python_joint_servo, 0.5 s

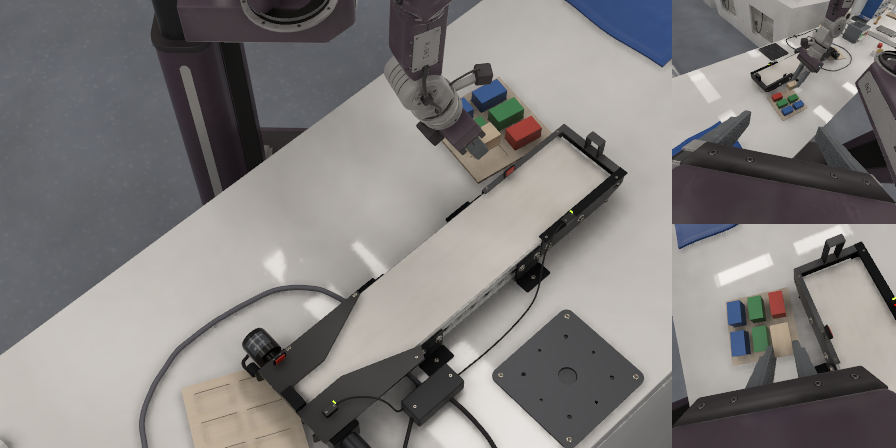R joints 42 49 135 -72 -26 -8, 338 -293 75, 34 25 -91, 60 -80 0, 29. L joints 11 28 104 48 72 46, 413 65 317, -5 -73 -68, -99 11 -4, 110. Torso joints 735. Camera 282 -1332 1518, -9 52 -85, 100 7 -6
right.servo_j([0.736, 0.851, 2.352, -1.248, -0.453, -0.146])
right.gripper.move(0.029)
left.servo_j([0.186, 0.485, 1.818, 0.843, 1.248, 0.798])
left.gripper.move(0.110)
torso.move(0.735)

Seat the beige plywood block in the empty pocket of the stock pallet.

right.servo_j([0.675, 0.982, 2.284, -1.075, -0.481, -0.263])
right.gripper.move(0.019)
left.servo_j([0.186, 0.485, 1.819, 0.843, 1.248, 0.798])
